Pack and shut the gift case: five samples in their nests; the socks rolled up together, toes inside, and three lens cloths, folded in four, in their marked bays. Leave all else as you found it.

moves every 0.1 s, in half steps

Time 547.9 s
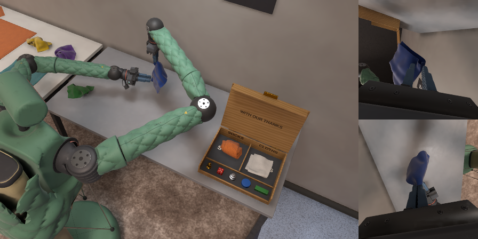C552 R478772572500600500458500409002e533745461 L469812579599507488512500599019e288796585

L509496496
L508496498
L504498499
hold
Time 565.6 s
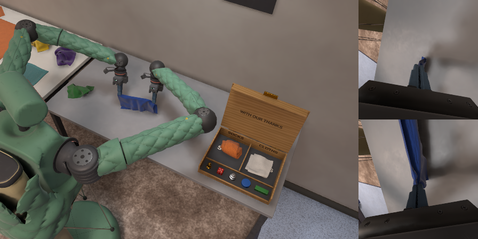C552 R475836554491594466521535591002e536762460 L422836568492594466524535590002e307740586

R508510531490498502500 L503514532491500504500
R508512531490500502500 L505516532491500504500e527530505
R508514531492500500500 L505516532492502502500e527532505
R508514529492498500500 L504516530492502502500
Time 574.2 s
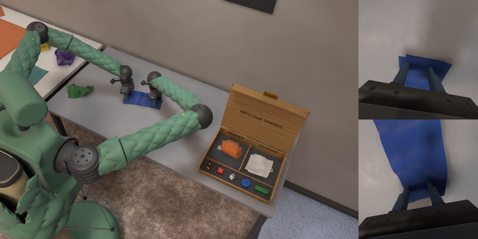C552 R475861573500600500525500597045e532765467 L431861584500600499525500597046e320742585

R498500498 L498502498
L498498498502500500497
L498498498500500500496
L498498498500500500509
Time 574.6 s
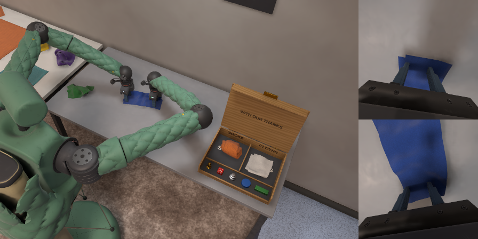C552 R475861573500600500525500597045e532765467 L431861584500600500525500597045e321742585

hold
hold
hold
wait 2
R498500498500500500495 L498498500500500500495
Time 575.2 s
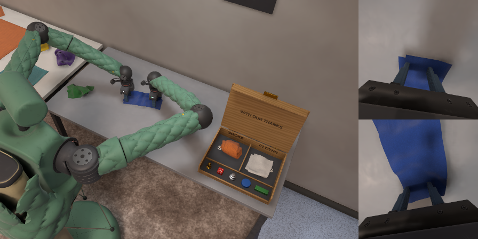C552 R475861573500600500525500597045e532765467 L431861584500600500525500597045e320742585

hold
hold
L498498498
hold
hold
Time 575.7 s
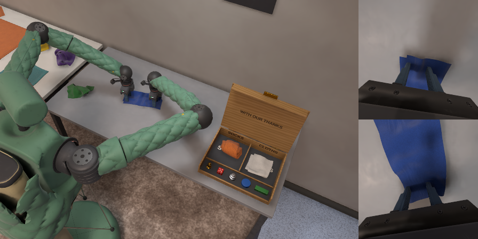C552 R475861573500600500525500597040e532765467 L431861584500600500525500597040e321742585

R498500498500500498496 L498498498500500500496
hold
hold
hold
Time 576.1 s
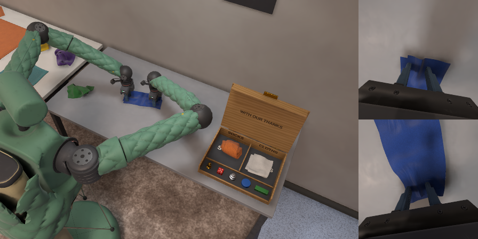C552 R475861573500600500525500597036e532765468 L431861584500600500525500597036e321742585

R498500498500500500495 L498498498500500500495
hold
hold
hold
R498500498502500500496 L498498500502500498496
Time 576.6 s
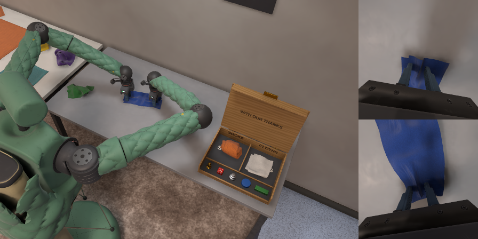C552 R475861573500600499525501597031e532765468 L431861584500600500525500597031e321742585

hold
R498500498500500500500 L498498498500500500500
hold
hold
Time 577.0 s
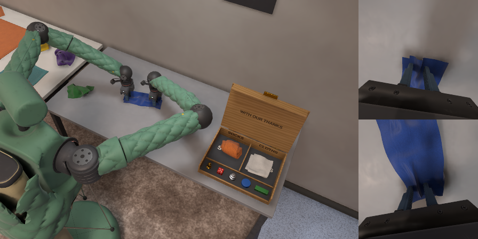C552 R475861573500600500525500597027e532765468 L431861584500600500525500597027e321742585

hold
R498500498500500500495 L498498498500500500495
hold
hold
hold
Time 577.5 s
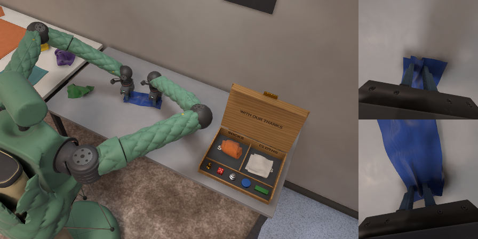C552 R475861573500600500525501597023e532765468 L431861584500600500525500597022e321742585

hold
hold
R498500498502500500495 L498498500500500500496
hold
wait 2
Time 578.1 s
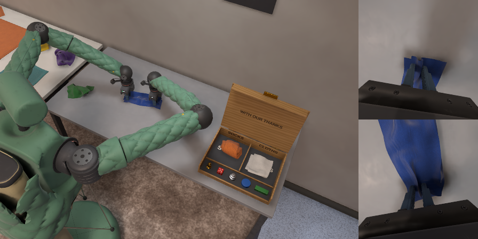C552 R475861573500600500525500597018e532765467 L431861584500600500525500597018e321742585

R498500498500500500496 L498498498502500498495
hold
L498500498500500500500
hold
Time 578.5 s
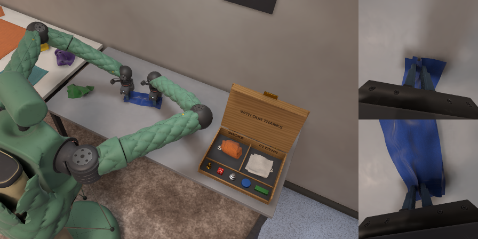C552 R475861573500600500525500597014e532765467 L431861584500600500525500597013e320742585

R500500498500500500493 L498498498500500500493
R498500498500500500493 L498498498500500500493
R498500498500500498495
L498500500500500500495
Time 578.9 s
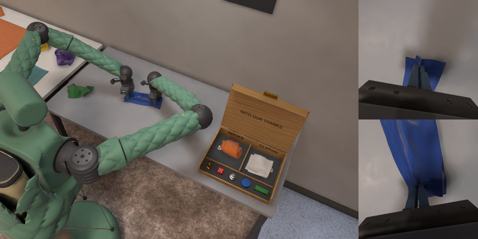C552 R475861573500600500525500597005e532765468 L431861584500600500525500597003e321742585

hold
hold
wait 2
R498494500 L498492500
R498486502 L498484502
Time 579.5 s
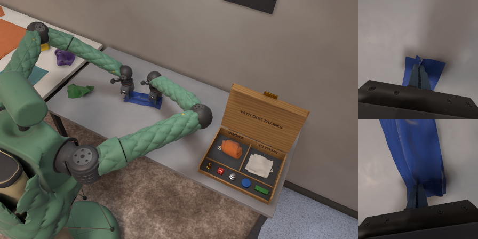C552 R475861574500600500525500597002e532765468 L431860584500600500525500597003e321742585

R499474504 L499474504
R499462506 L499464506
R499456506 L499458506
R500456508 L500456508
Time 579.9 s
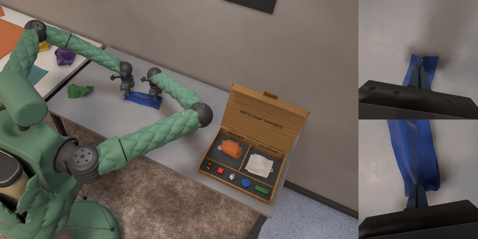C552 R476854575500600500525500597002e532763467 L431854586500600500525500597003e319739585

R500458508 L500458508
R500462508 L500464508
R501470506 L499472506
R500480502 L498478502e508500498
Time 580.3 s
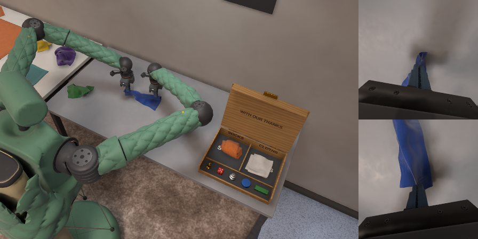C552 R476847577500600500525500597002e532760468 L432847587500600500525500597003e317736584

R498488500e493502514 L498488500
Re493504514
hold
hold
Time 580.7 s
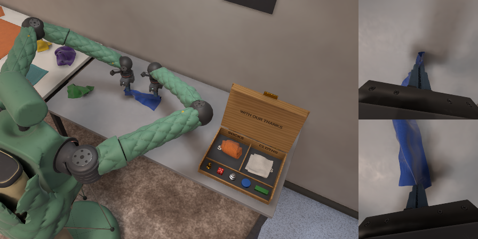C552 R476847577500600500525500597002e532759468 L432847587500600500525500597003e317735584

hold
L498496498
hold
L498496498500500500513
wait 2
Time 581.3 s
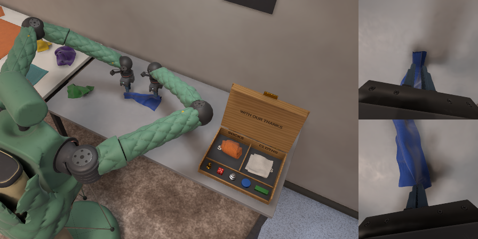C552 R476846577500600500525500597002e532759468 L432846587500600500525500597016e317734584

hold
L498498498500500500514
hold
hold
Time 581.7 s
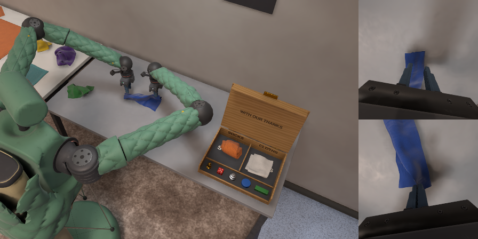C552 R476847577500600500525500597002e532759468 L432846587500600500525500597030e318735584

hold
hold
hold
hold
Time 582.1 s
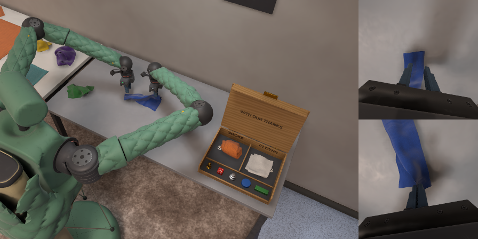C552 R476847577500600500525500597002e532759468 L432846587500600500525500597030e318735584

hold
hold
R498490500 L494490501500500498503
R496484501 L488484502500500498507
R495474503 L483474506
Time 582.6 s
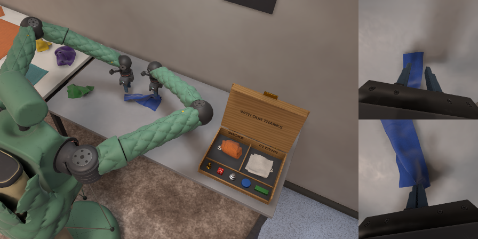C552 R476845577500600500525500597002e532758468 L430845588501600499525500597037e316734584

R493466504 L481468506500500500505
R495456505 L477466509
R495454505 L475470507500500498500
R495458505 L479476506497500486500
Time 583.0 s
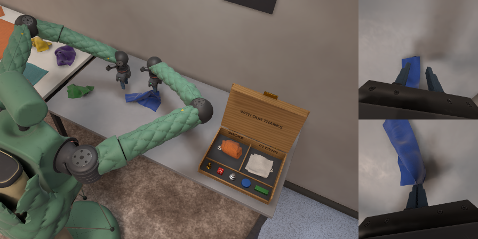C552 R475837578500600500525500597002e532755468 L426839590502600499525500597040e310731583

R495462503e491488514 L485480505495500475504
R495460505 L485482505492500469500
R495456505 L486482503491500467500
R495456503 L484482503492500469500
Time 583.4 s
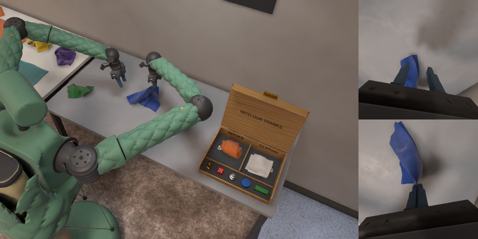C552 R475829580500600500525500597002e531751468 L424835591523597494525500597044e294736585

R497454505 L484480503492500469503e429544502
R497452505 L485478505491500467500e431546500
R495452505 L484480503491500467500
R495454505 L485480505492500471500
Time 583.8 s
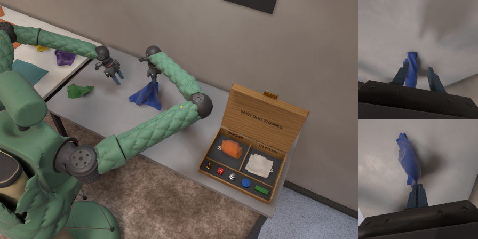C552 R474820581500600500525500597002e530748468 L421832592545589488525500597047e278743584

R495460503 L484482503495500475503
R498470500 L490486502496500480500
R500478500 L492490502497500486500
R500488500 L498492498498500492500
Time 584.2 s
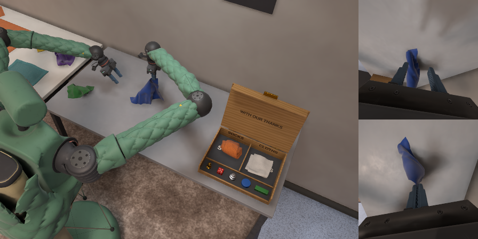C552 R474814582500600500525500597002e530745468 L419829593555582486525500597050e268750583

hold
hold
hold
hold
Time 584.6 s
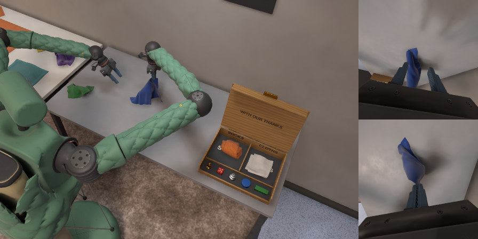C552 R474814582500600500525500597002e530745468 L419829593556582486525500597050e267750582

hold
R501496496 L501498496
hold
hold
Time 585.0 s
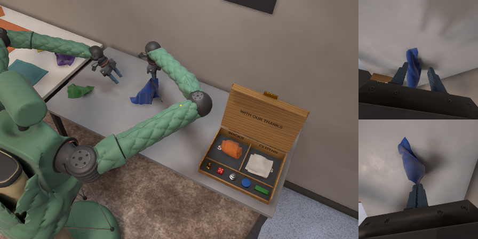C552 R474814581500600500525500597002e530745468 L419829593556582486525500597050e267750582

hold
hold
hold
hold
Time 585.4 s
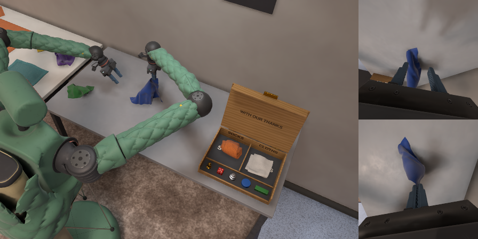C552 R474814581500600500525500597002e530745468 L419829593556582486525500597050e267750582

hold
hold
hold
hold
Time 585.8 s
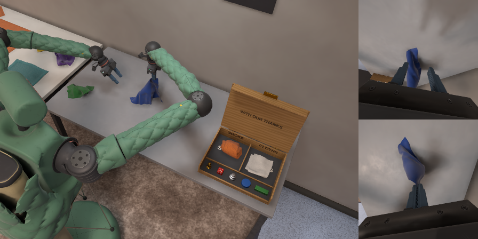C552 R474814581500600500525500597002e530745468 L419829593556582486525500597050e267750583

hold
hold
hold
hold
hold
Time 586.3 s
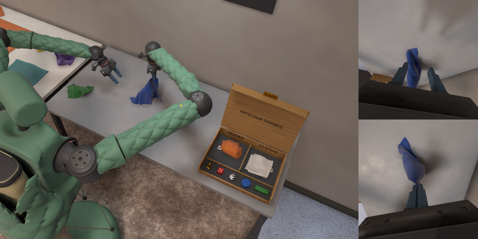C552 R474814581500600500525500597002e530745468 L419829593556582486525500597050e267750583

hold
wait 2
R501486496500498500500 L500494498498500498500
R501474496500494500500 L500492498497500496500
R503456493500490500500e495484503 L500490500498500492500
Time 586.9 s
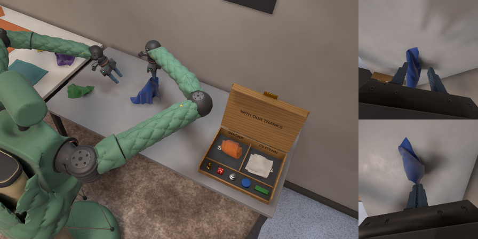C552 R474811581500600500522500597002e530744468 L419829593557581485525500597050e266751582

R503442493500486500500 L500488500498502490500
R504432491500484500500 L498486500498502488500
R502428491500484500500 L498484500498500488500
R504428491500484500500 L500484500498500488500
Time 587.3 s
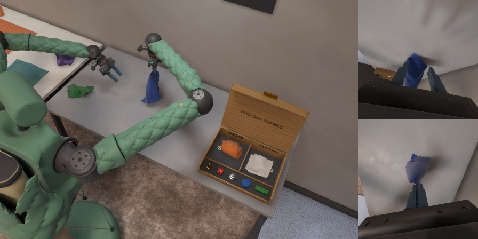C552 R475798580500600500511500599002e530738465 L419826593563575483526500597050e263755582

R505428493500482500500 L502484498495502487500
R507432493500480500500 L502484498495502487500
R505436493500476500500 L502484500497500486500
R503450493500470500500 L502486500498500488500
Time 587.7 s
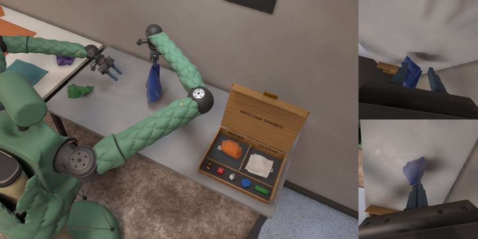C552 R476784579500600500495500600002e530734463 L419823594570569481527500596050e259760581

R503462493500464500500 L502486498498500490500
R503470493500462500500e494498511 L502488498498500492500
R501472496500462500500e494500511 L502488500498500492500
R501474496500460500500e494500511 L502490498496502493500
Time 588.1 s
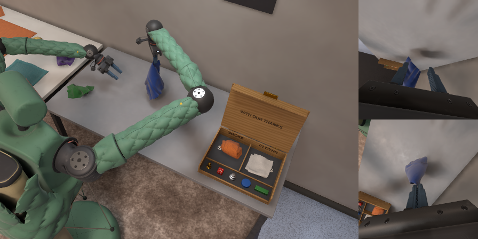C552 R477779578500600500469500595002e529732463 L420822594574564479527500596050e257763580

R501478496500460500500 L502490498496502493500
R501476496500460500500 L504488497498500492500
R501478496500462500500 L504488497498500492500
R501478496500462500500 L504490497498500492500
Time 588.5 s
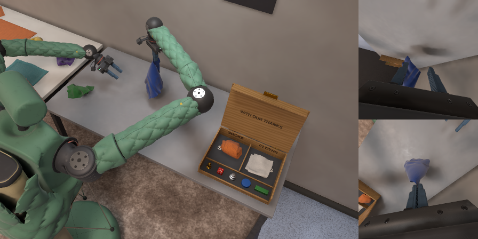C552 R477774578500600500443500582002e529732463 L420820594577560477528501596050e256766580

R503478495500462500500 L504488497498500492500
R501478496500462500500 L504488497498500492500
R501480496500462500500 L504488497498500492500
R501482496500462500500 L504490497498500492500
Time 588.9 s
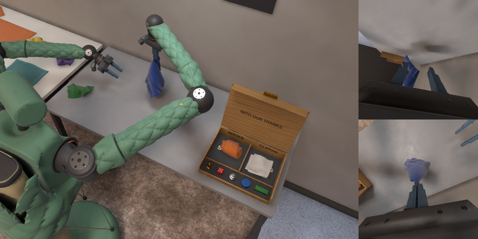C552 R478771577500600500422500563002e529732463 L421818594580555477528500596050e254769580

R501484496500462500500 L504488497498502492500
R499490496500462500500 L504488497496502493500
R499494496500460500500e495506513 L505488497496500491500
R499498496500460500500 L505488497498500490500
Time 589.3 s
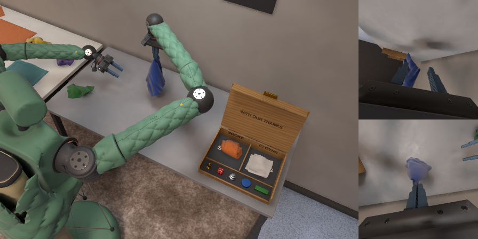C552 R478769577500600500408501539002e529732463 L422816593583550475528501596050e254773579

R500496498500462502500 L505486497498500490500
R500498498500462502500 L505488495498500492500
R500496498500460500500 L507488494498500492500
R499498496500460500500 L509488494498502492500
